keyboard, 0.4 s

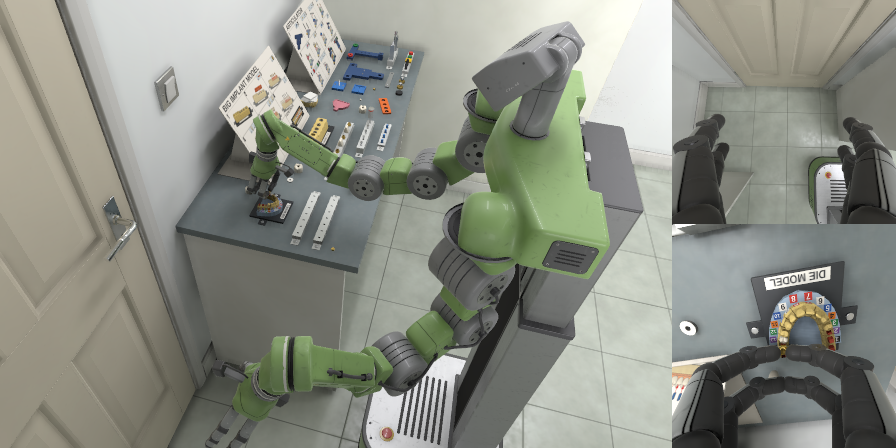R -191 1041 1154, -14 99 5, -38 0 -92, 4, tips 18 -10 131, 18 10 131, -18 6 129, -18 -6 129. L -153 905 403, -44 89 12, 26 0 97, 126, tips 18 74 147, 18 -74 147, -18 -74 147, -18 74 147. Base. Camera 1085, 2 71 70, 100 -3 0

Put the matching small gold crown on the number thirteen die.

R> f3 x4
